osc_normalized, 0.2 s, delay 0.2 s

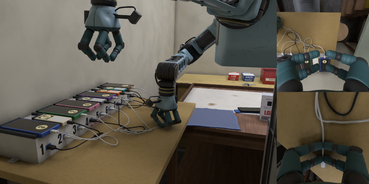R 297 -49 843, 2 2 -100, 82 -57 0, 0, tips 19 -6 110, 19 7 110, -19 8 109, -19 -7 109. L 371 275 1128, 7 0 -100, -1 100 0, 13, tips 19 14 109, 19 -14 109, -19 -14 109, -19 14 109. Base. Camera 79 779 1199, 36 -90 -24, -93 -37 -1

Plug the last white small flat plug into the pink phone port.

[0.000, 0.000, 0.000, 0.000, 0.000, 0.000, 1.00, 0.000, -0.015, -0.003, 0.000, 0.010, -0.003, 0.000, -0.011, -0.007, 0.000, 0.011, -0.007, -0.001, -0.001, 0.003, 0.000, 0.000, 0.000, 0.76, 0.000, 0.000, 0.000, 0.000, 0.000, 0.000, 0.000, 0.000, 0.000, 0.000, 0.000, 0.000, 0.000, 0.000, 0.000]
